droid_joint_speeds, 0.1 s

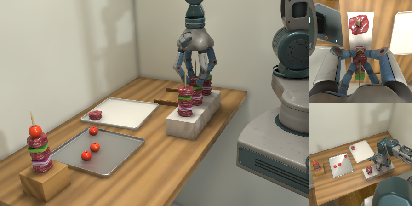R joints 48 -86 -4 121 0 63 63, 398 52 148, 0 0 -100, 91 -42 0, 37, tips 0 -30 157, 29 0 158, 0 26 157, -29 0 158. Torso joints 511. Base. Camera -252 828 507, 68 -62 -40, -69 -72 -5

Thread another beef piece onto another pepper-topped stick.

[0.00, 0.00, 0.00, 0.00, 0.00, 0.00, 0.00, 0.86, 0.000, 0.000, 0.000, 0.000, 0.000, 0.000, 0.000, 0.000, 0.000, 0.000, 0.000, 0.000, 0.000, 0.000, 0.000, 0.00]
